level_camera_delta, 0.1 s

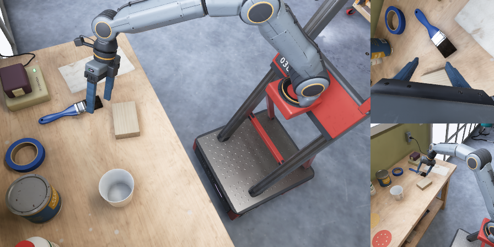R -211 859 548, -18 90 -39, 38 43 82, 90. Camera 935, 9 87 49, 100 -10 0

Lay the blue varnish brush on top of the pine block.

R487501504506487512497
